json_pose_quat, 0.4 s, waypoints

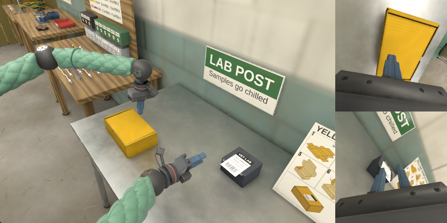R 1026 -218 146, 98 20 -7, 12 -29 95, 28. L 906 150 148, -13 -3 -99, -97 -21 14, 0. Base. Camera 697 -720 787, 30 75 -59, 93 -38 -1
{"right": {"position": [1.026, -0.218, 0.146], "rotation": [0.344, 0.543, 0.488, 0.590], "gripper": 0.028}, "left": {"position": [0.906, 0.150, 0.148], "rotation": [0.053, 0.776, -0.627, -0.043], "gripper": 0.000}, "base": [0.000, 0.000, 0.000]}

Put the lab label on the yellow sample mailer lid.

{"right": {"position": [1.080, -0.267, 0.146], "rotation": [0.428, 0.445, 0.567, 0.545], "gripper": 0.030}, "left": {"position": [0.907, 0.150, 0.148]}, "base": [0.000, 0.000, 0.001]}
